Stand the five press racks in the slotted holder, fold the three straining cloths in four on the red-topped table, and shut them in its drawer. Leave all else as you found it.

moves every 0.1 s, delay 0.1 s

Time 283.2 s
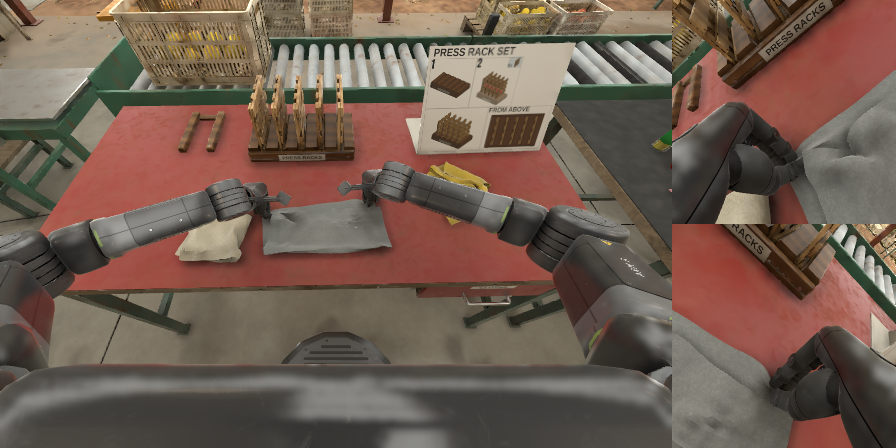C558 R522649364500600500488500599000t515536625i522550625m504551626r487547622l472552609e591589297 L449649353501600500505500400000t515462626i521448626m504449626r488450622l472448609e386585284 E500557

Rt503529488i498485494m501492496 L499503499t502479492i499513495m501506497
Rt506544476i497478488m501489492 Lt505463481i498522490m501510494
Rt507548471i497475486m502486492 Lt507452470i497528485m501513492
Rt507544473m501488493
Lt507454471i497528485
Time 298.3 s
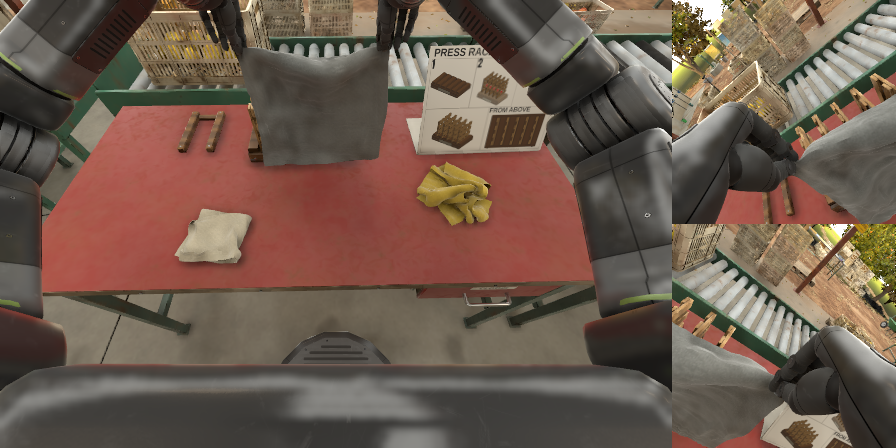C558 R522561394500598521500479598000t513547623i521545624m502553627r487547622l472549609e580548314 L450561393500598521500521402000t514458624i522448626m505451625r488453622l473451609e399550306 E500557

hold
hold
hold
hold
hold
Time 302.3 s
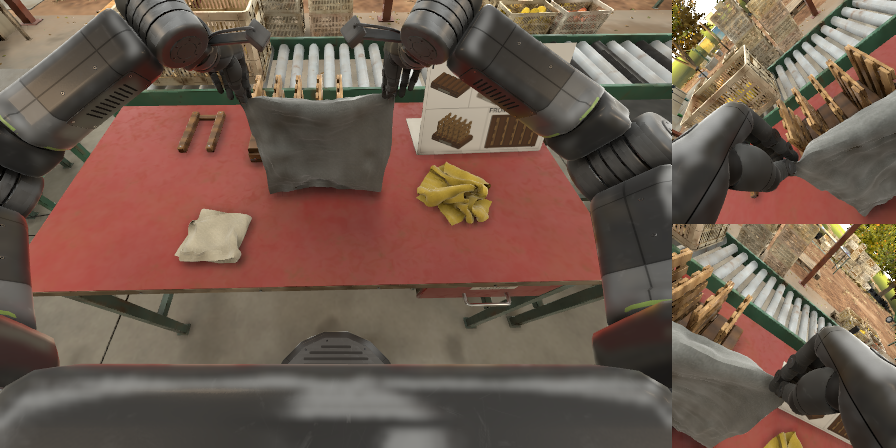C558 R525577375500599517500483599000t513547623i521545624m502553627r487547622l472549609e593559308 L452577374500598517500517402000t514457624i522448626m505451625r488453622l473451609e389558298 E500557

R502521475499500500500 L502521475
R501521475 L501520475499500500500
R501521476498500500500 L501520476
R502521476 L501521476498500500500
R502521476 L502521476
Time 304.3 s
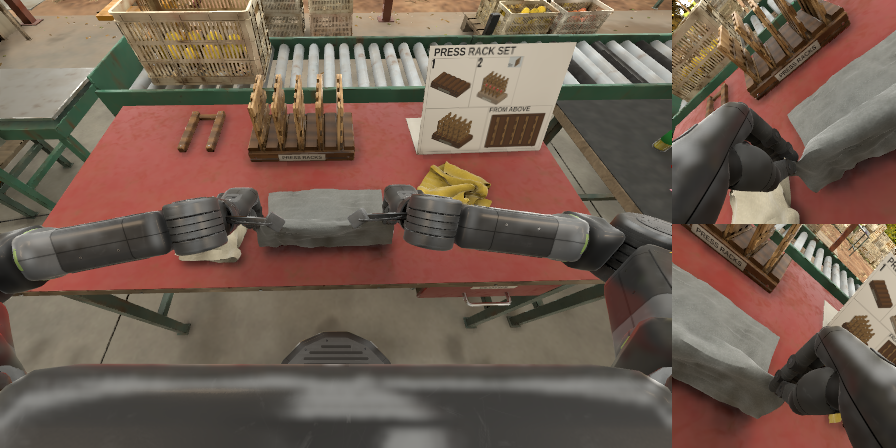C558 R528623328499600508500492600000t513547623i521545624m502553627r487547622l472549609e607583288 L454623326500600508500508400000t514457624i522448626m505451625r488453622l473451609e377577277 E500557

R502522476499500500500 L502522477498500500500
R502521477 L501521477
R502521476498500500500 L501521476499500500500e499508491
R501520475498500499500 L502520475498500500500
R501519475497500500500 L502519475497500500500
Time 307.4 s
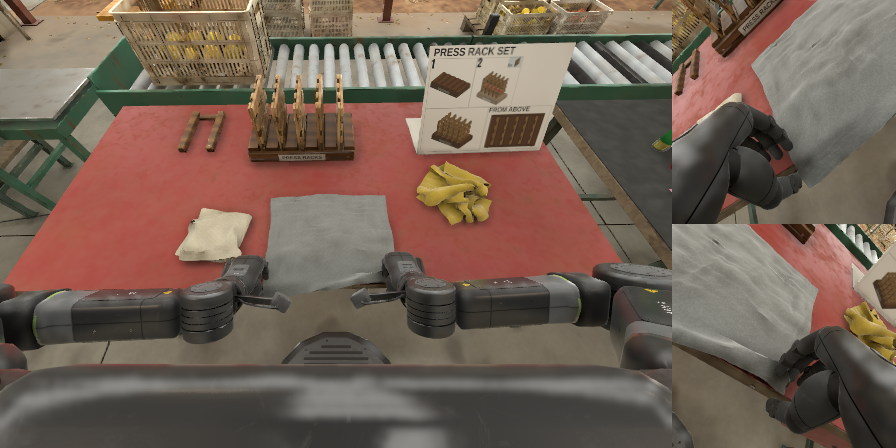C558 R529645301500600500500500600032t515523624i522569626m504570625r487569622l472572610e609594276 L455645299500600500500500400032t515477625i521429625m504432625r487431622l472427609e376587267 E500557

Rm500501500 Lm500498500
Lt500499500
Li500501500
Lt500499500
hold
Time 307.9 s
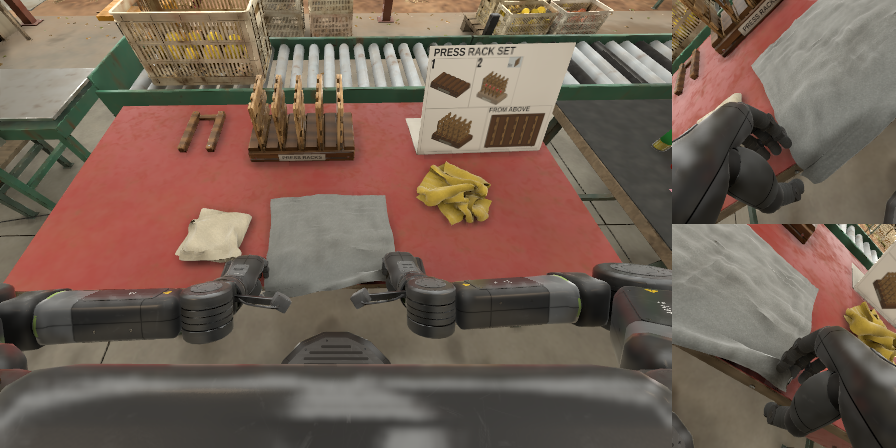C558 R529645301500600500500500600036t515521624i521572626m504573625r487573622l472575609e609594276 L455645299500600500500500400036t515479624i521428625m504427625r488427622l472425609e376587267 E500557

hold
R500495502500498500500t500495500i500505500m500505500r500505500l500505500 L500495502500502500500t500505500i500495500m500495500r500494500l500495500
R501491505500495500500t500490500i500510500m500510500r500510500l501508500 L499491504500505500500t500510500i500490500m500490500r500490500l500491500
R502486508500491500500 L498487508500507500500l500491500
R502485510500490500500m500505500 L498487511500508500500
R502488513499492500500l500503500 L499488513500506500500
R502492515 L500491514
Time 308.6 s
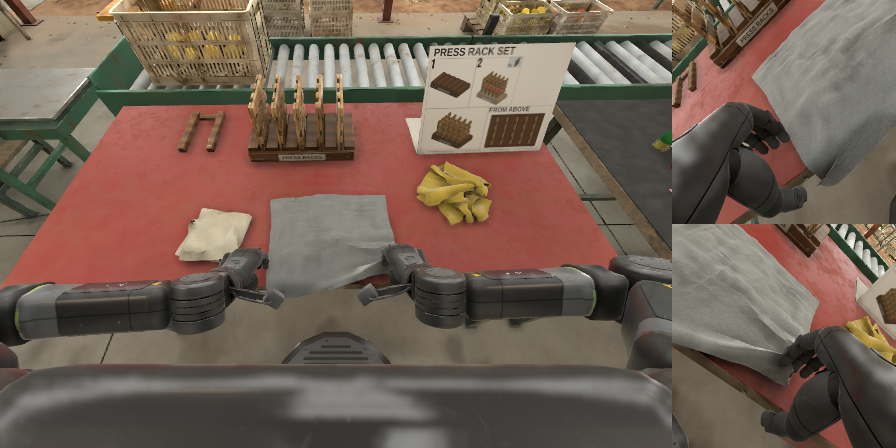C558 R530640304500600500490500599055t515512624i521582626m504582625r487582622l473583609e612590277 L454641302500600500491500400055t515488624i521418625m504418625r488418622l472415609e374583267 E500557

R502494518 L502494516500499500500
R501495519500501500500 L503495518500497500500e506499513
R501496521500502500500 L504495520501497500500
R501497522500502500500 L505496521500497500500
R501497522501502500500 L505498521500496500500
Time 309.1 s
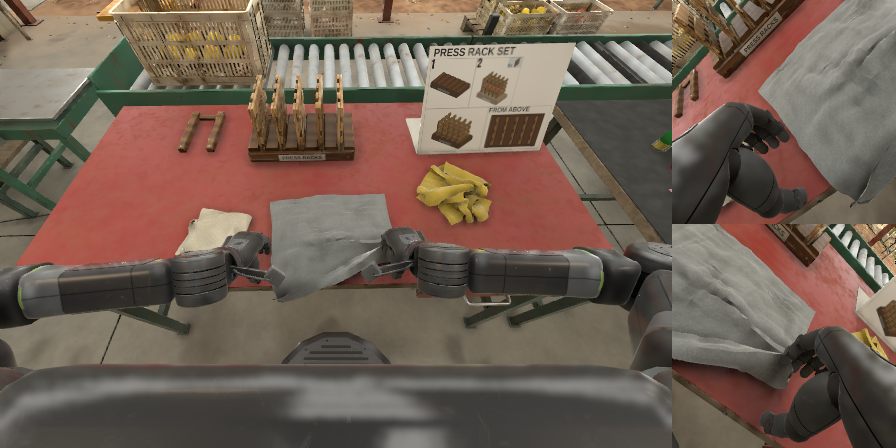C558 R530638312500600499487501599056t515511624i521582626m504582625r487583622l473585609e613586280 L455637310500600500492500400056t515489624i521418625m504417625r488418622l472415609e375581271 E500557

R501497520501502500500e496495509 L505498520500496500500
R500498518500503500500 L505499518500497500500
R501500517 L504500515500497500500
R501504515500502500500 L503503514501497500500
R501508513500502500500 L503508513501497500500
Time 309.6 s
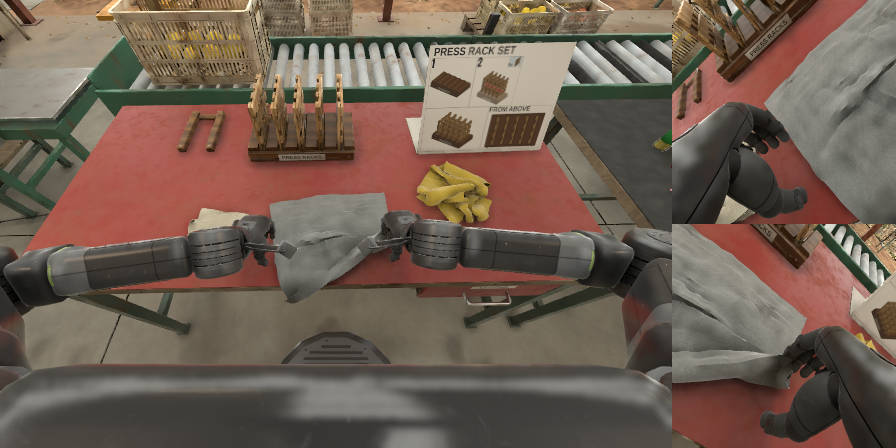C558 R531637322500600499491501600056t515511624i521582626m504582625r487583622l473585609e611584283 L458637320500600500498500400056t515489624i521418625m504417625r488418622l472415609e380583277 E500557

R501514511500503500500 L503514511500497500500
R501517511 L503517510500497500500e508507505
R501516508501502500500 L502515508e507505504
R501512505 L502511505500498500500e505504503
R500507502500501500500 L501506502
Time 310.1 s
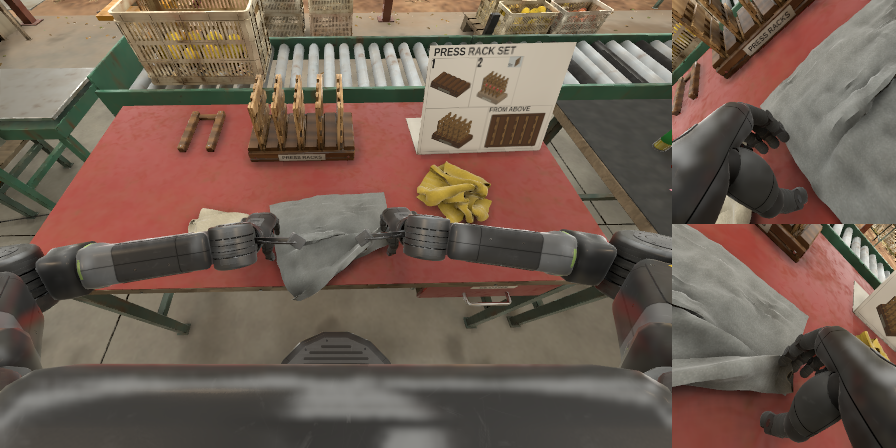C558 R531644328500600500495500600056t515511624i521582626m504582625r487583622l473585609e609586284 L459643326500600500502500400056t515489624i521418625m504417625r488418622l472415609e383586280 E500557

hold
hold
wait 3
R500499499i501500499 L500499499
hold
hold
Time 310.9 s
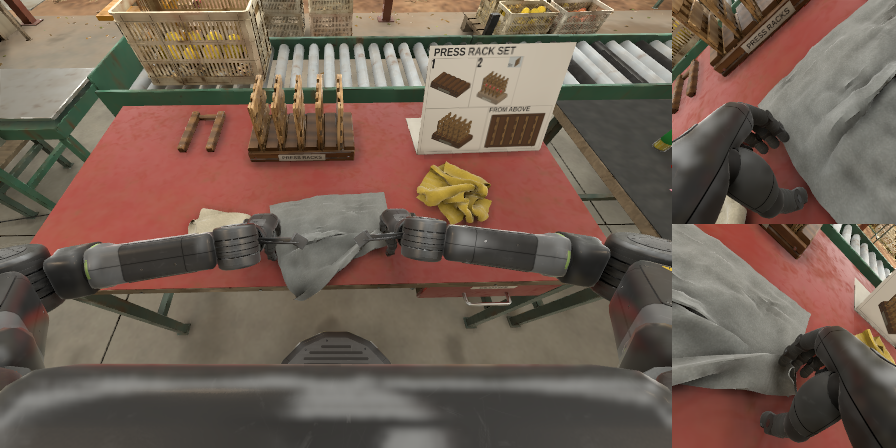C558 R531645329500600500496500600056t515511624i521582625m504582625r487583622l473585609e608587284 L459645326500600500504500400056t515489624i521418625m504417625r488418622l472415609e384587280 E500557

Ri500501500
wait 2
R500500500 L500500500
R500501500 L500502500
R500503499 L500503499
R500504499i499500501 L501503499
R500504499 L501503499
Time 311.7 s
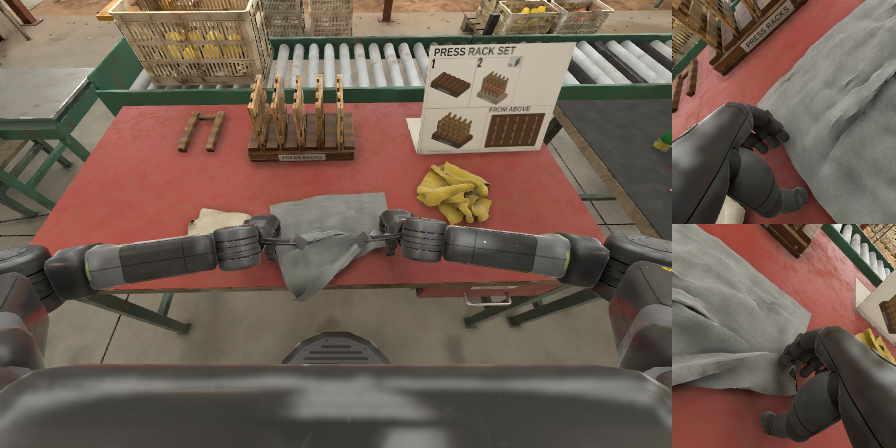C558 R531646329500600500496500600056t515511624i521583625m504582625r487583622l473585609e608587284 L459646326500600500504500400056t515489624i521418625m504417625r488418622l472415609e384587280 E500557

R500504499 L500504500
R500504499i500499500 L500504500
R500504500 L500503500
R501503500 L500503500
R501503500 L500503500
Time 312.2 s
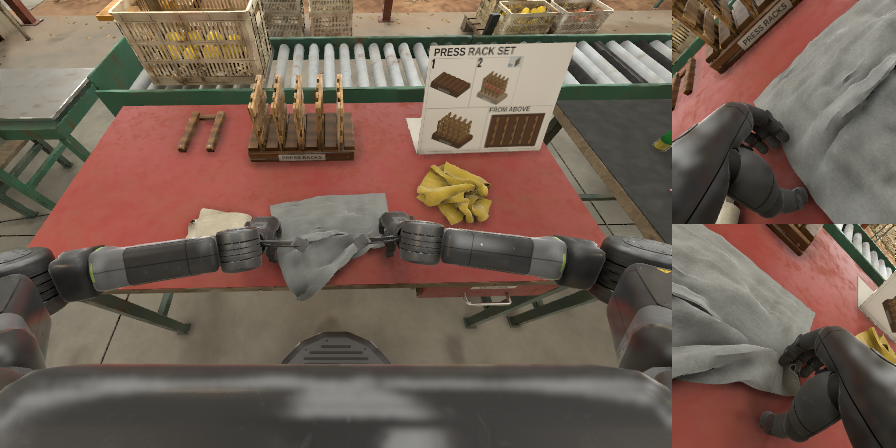C558 R531648329500600500496500600056t515511624i521582626m504582625r487583622l473585609e608588283 L459648326500600500504500400056t515489624i521418625m504417625r488418622l472415609e384588279 E500557

R501503499 L500503500
L500504499
R501503499
hold
Rm500500501
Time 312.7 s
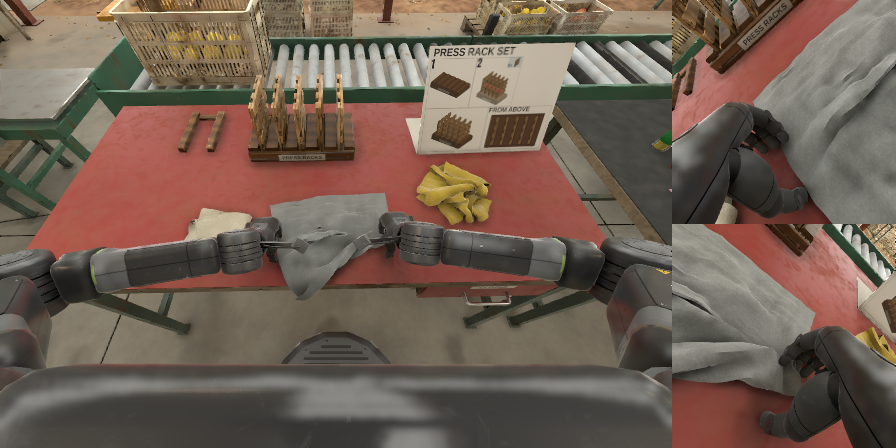C558 R531649330500600501496499600056t515511624i521582625m504582625r487583622l473585609e608589283 L459649327500600501504501400056t515489624i521418625m504417625r488418622l472415609e385589279 E500557

R501504500
Li501499500
L500504499
Rt500505500i500495500m500495500r500495500l500494500 Lt500494500i501505500m500505500r500505500l500505500
Li500505500
Rt500505500i500495500m500495500r500495500l500494500 Lt500495500m500505500r500505500l500505500
Rt500504500i500495500m500495500r500495500l500494500 Lt500495500i500505500m500505500r500505500l500505500
Rt500504500i500495500m500495500r500495500l500494500 L499503500m500505500r500505500l500505500
Rt500504500i500495500r500495500l500494500 Li500505500m500505500r500505500l500505500
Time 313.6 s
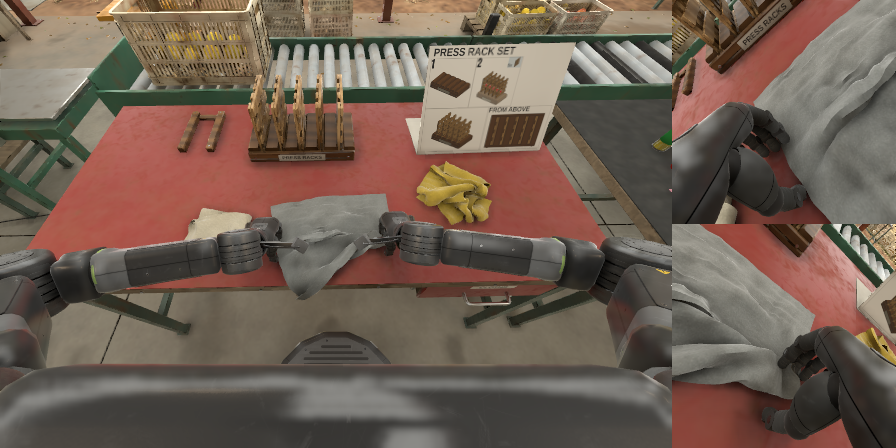C558 R531649330500600501496499600046t515516624i521578625m504577625r487577622l473577609e608589283 L459649326500600501504501400049t515486624i521420625m504423625r488423622l472421609e385589279 E500557

R500503498t500504500i500495500m500495500r500495500l500495500 Lt500495500i500505500m500505500r500506500l500505500
Rt500504500i500495500r500495500l500495500 Lm500505500r500506500l500505500
Rt500504500i500495500m500496500r500495500l500495500 Lt500495500i500504500m500505500r500506500l500505500
Rt499504500i500495500m500496500r500495500l500495500 Lt500495500i500504500m500505500r500506500l500505500
Rt499504500i500495500m500496500r500495500l500495500 Lt500495500i500504500m500505500r500506500l500505500
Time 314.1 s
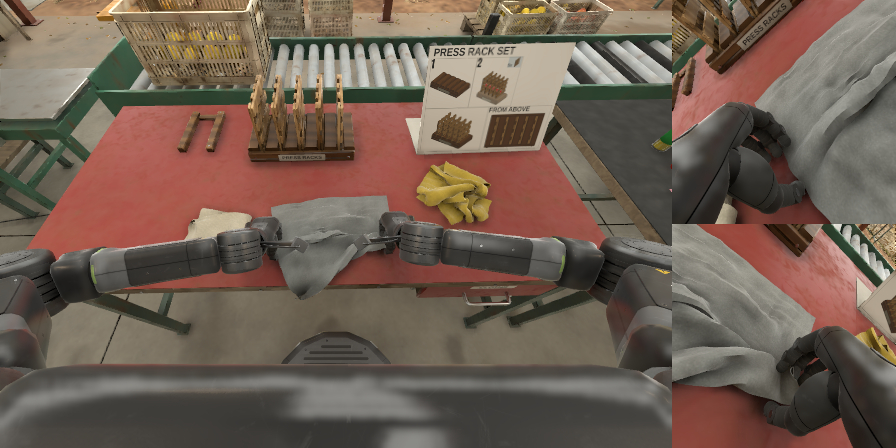C558 R531649330500600501496499600034t516522624i521572625m504571625r487569622l472569609e608589283 L459649327500600501504501400038t515481625i521425625m504431625r488432622l472429609e385589279 E500557

Rt500504500i500495500m500496500r500495500l500495500 Lt500494500i500504500m500505500r500506500l500505500
Rt500505500i500495500m500496500r500495500l500495500 Lt500493500i500504500m500505500r500506500l500505500
Rt500505500i500495500m500496500r500495500l500495500 Li500504500m500505500r500506500l500505500
Rt500505500i500495500m500496500r500495500l500495500 L499504499500500501500t500492499i500504500m500505500r500506500l500505500
R501504499t500505500i500495500m500496500r500495500l500495500 L499503500t500492499i500504500m500505500r500506500l500505500
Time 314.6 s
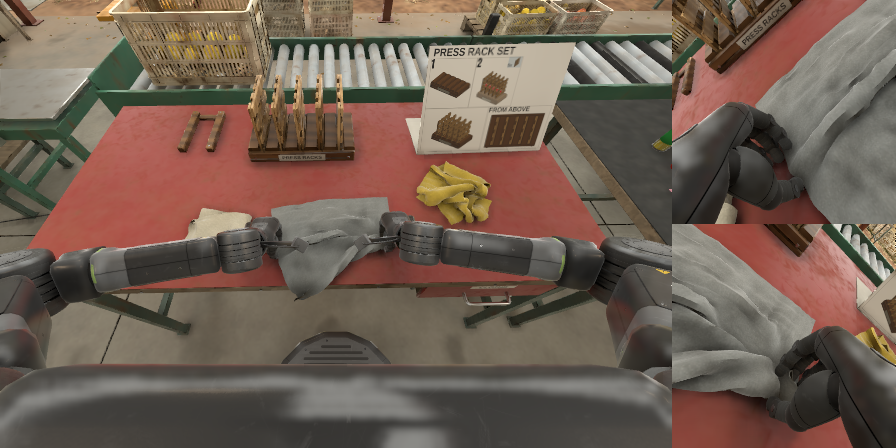C558 R531649330500600501496499600022t515528624i521566625m504566625r487561622l472561609e608589283 L459649326500600500504500400027t515477625i521430625m504439625r488442622l472437609e384589280 E500557

Rt500505500i500495500m500496500r500495500l500495500 Lt500492499i500504500m500505500r500506500l500505500
Rt500505500i500495500m500496500r500495500l500495500 Lt500494500i500504500m500505500r500506500l500505500
R500504498t500505500i500495500m500496500r500495500l500495500 L500503499t500495500m500505500r500506499l500506500
Rt500506500i501500500m500496500r500495500l501495500 L500504498t500495500i500504500m500505500l500506500
Rt500506499m500495500r500494500l501496500 Lt500494500m500505500l500506500
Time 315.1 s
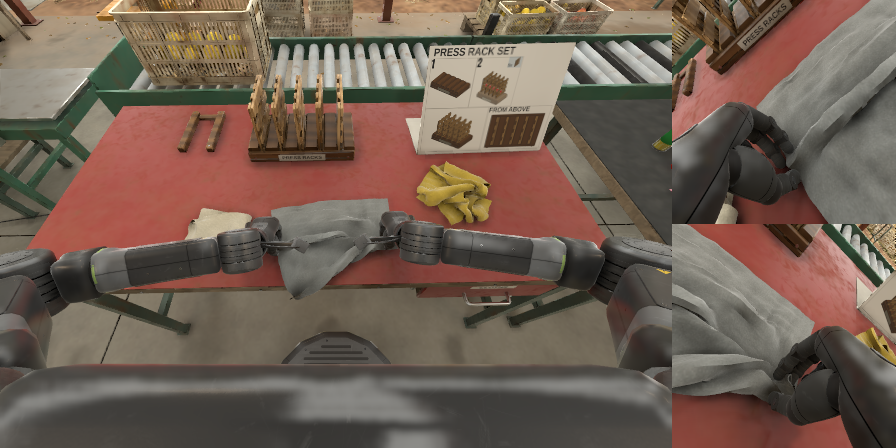C558 R531649330500600501496499600011t515534625i521561626m504560625r487554622l472553609e608589283 L459649327500600501504501400013t515468624i521435625m504447626r487451622l472445609e385589279 E500557

R501503498t500507500i500501500m500495500r500495500 Lt501494500i500504501m500506500r500501500
Rt500507499m500495500 L499503500t501493500i500504501
R500504499t500507500m500494500 Lt501492499i500505500
Rt500508499m500499500 Lt500493500i500506500
Rt500505499i500499500m500498499r500504500l500503500 L499504499t500493499i500507499
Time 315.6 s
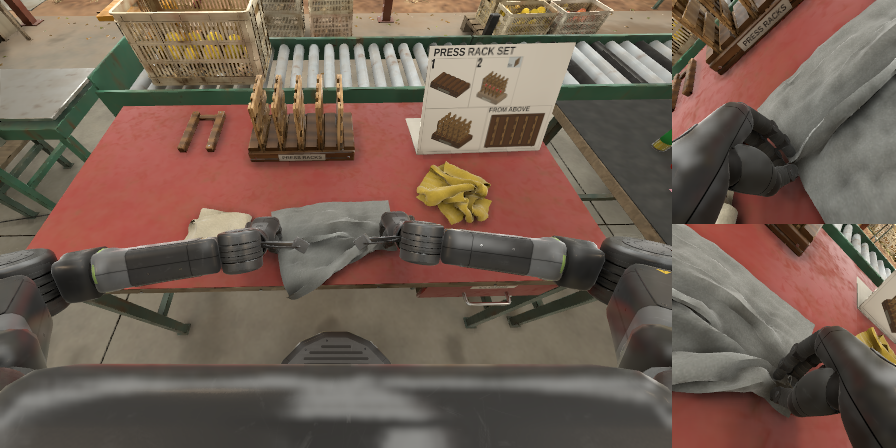C558 R531648329500600501496499600004t515539625i521561625m504556626r487548622l473549609e608589283 L460649327500600501504501400000t515461625i521440626m504453626r487453621l472451609e385589280 E500557

R501504499t502521491i500490497m501493497r500503500l500504500
R501503499t505536481i499481493m501488495 Lt500493499i500506499
Rt507545471i499475489m501485493 Lt501490497i500505498m500503498
Lt503474488i499514494m501507495
Rt506542472 Lt505459476i498522489m502512493
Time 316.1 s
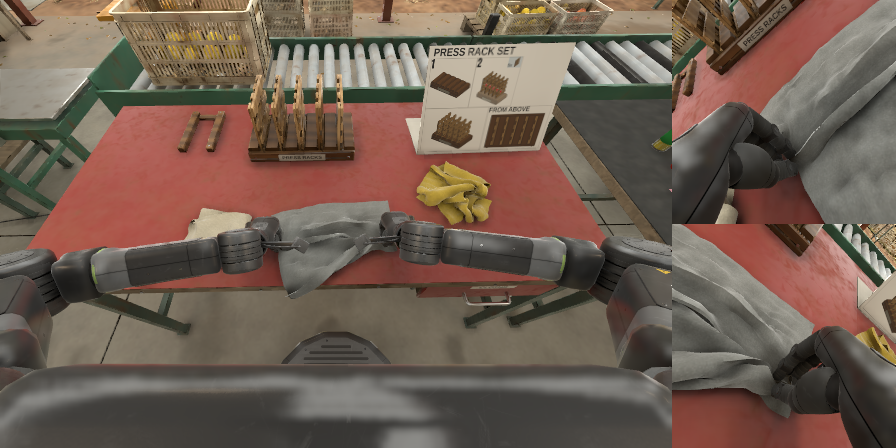C558 R531648329500600500496500600000t516544624i520560625m504555626r487550622l473553609e608589283 L459649327500600501504501400000t515459626i521445626m504453626r487453621l472451609e385589280 E500557

R501503500 Lt506455471i497526487m502512492
R501504500
L499503499m502509494
hold
R501503500 Lt507460474
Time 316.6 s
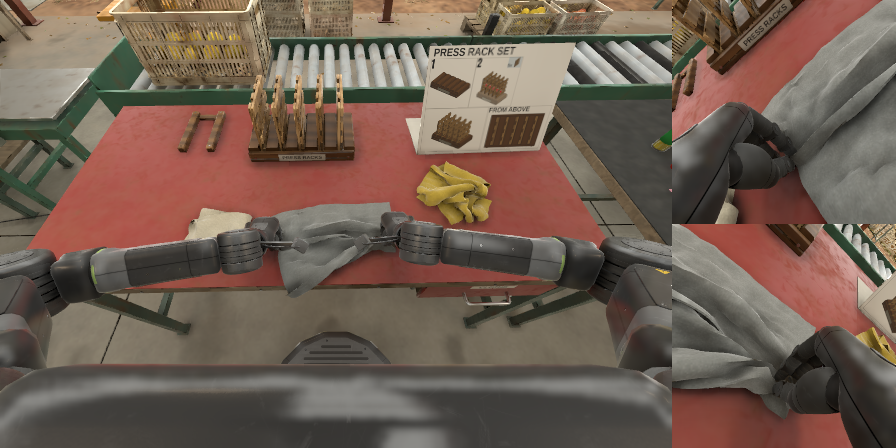C558 R531649329500600500496500600000t515545624i518560625m502554625r487550622l473553609e608589284 L459649327500600501504501400000t515453623i523444626m504457623r487453621l472451609e385589280 E500557

hold
hold
L500504500t507461474
R500500501500500500500
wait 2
Rt506540473
R501500500
R500500500 Li496526487
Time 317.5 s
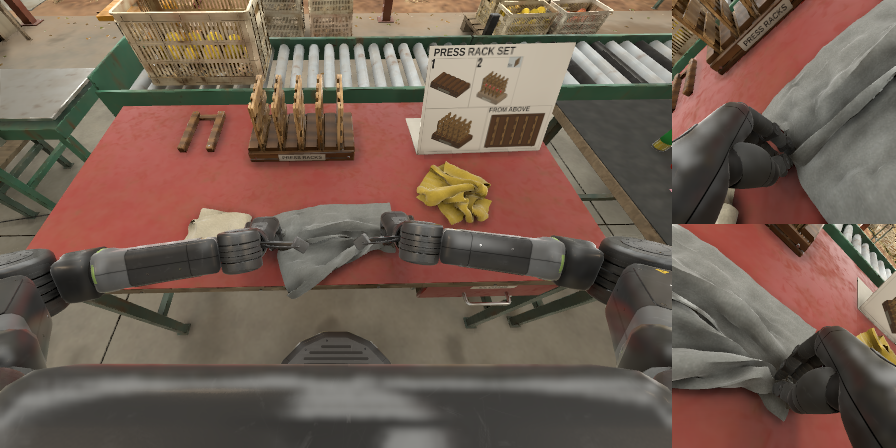C558 R531648329500600500496500600000t515546624i518560625m502554626r487550622l473553609e608589284 L459649327500600501504501400000t514448622i523444626m504456623r487453621l472451609e385589279 E500557

hold
R500500501 Lt507467477
hold
Rt506540474
Rt504528484i502484493m502495496r500506501l498505501
Rt501497498i503502499m501511499r500515501l498517502
Rt499473501i502517500m501523500r500526500l500526500
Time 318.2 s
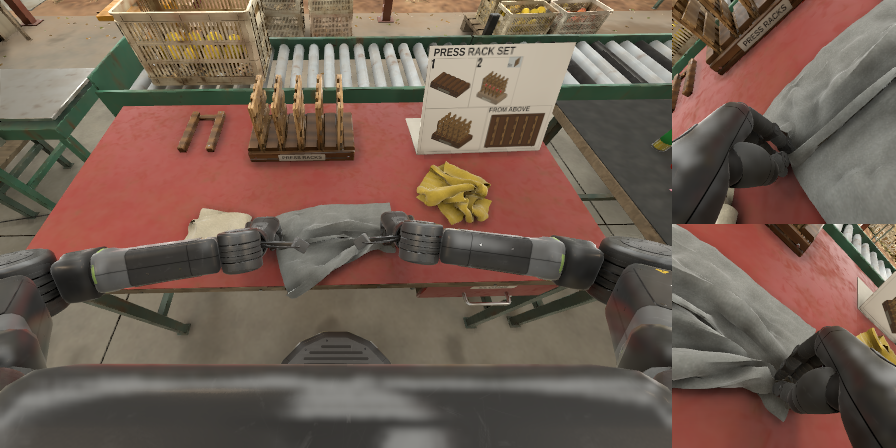C558 R531648329500600500496500600000t516546624i519560625m503554626r487552622l472554609e608589284 L459649327500600501504501400000t514446621i523444626m504456623r487453621l472451609e385589279 E500557

Rt498466501i501519500m501522500r501521499
Rt499469501i500518500m501518500r501511499
Rt500487500i500507500m500507500r500507499l501505499
Rt500497500i500501500m500502500
Rt500501500
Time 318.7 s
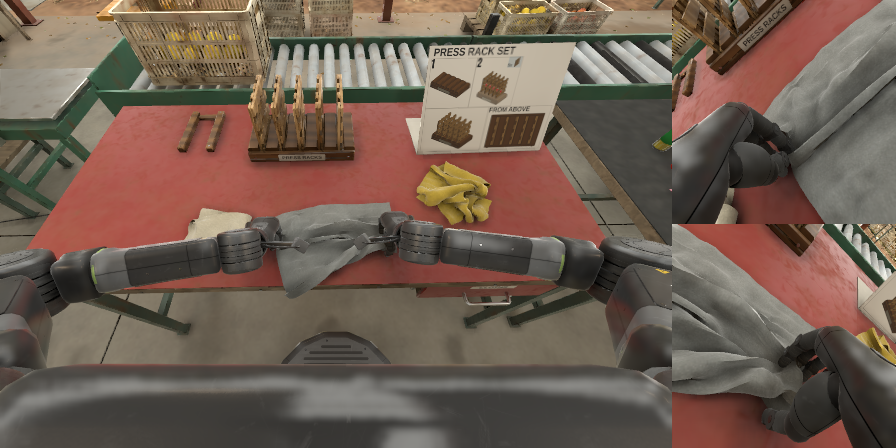C558 R531649329500600500496500600052t515513624i521581625m504580625r488577622l472580609e608589283 L459649327500600501504501400000t514446621i523444626m504456623r487453621l472451609e385589279 E500557

Rr500501500
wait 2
R501495499
R501490499
R502481499
R501475500
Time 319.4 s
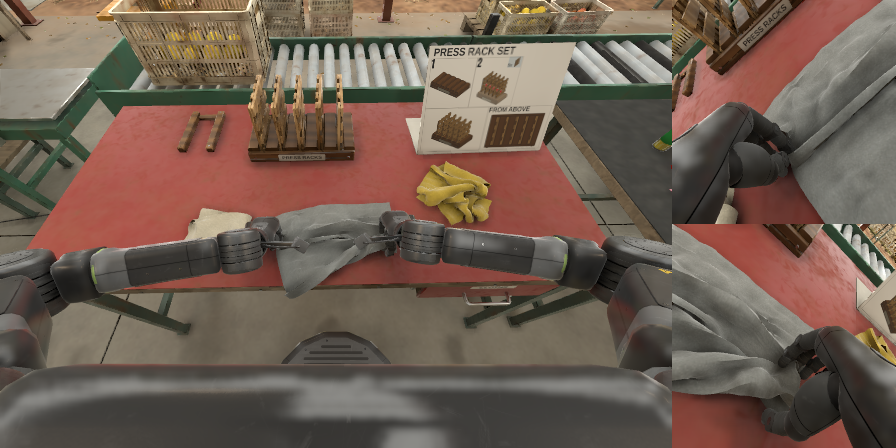C558 R531647329500600500496500600051t515514624i521580625m504580625r488580622l473581609e608588283 L459649327500600501504501400000t514446621i523444626m504456623r487453621l472451609e385589279 E500557

R501474500
R502475501499500500500
R504478501499499500500
R506480502500496500500
R511481503500495500500
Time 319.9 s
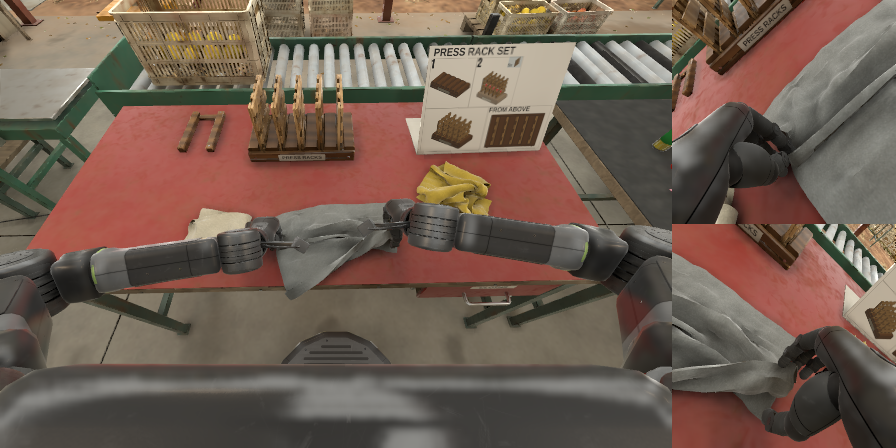C558 R532635329500600500495500600051t515514624i521580625m504580625r488580622l473581609e610583285 L459649327500600501504501400000t514446621i523444626m504456623r487453621l472451609e385589279 E500557

R517483504500494500500e518479491
R522484505500494500500
R525486506499494500500
R523490505499495500500
R518493505500496500500
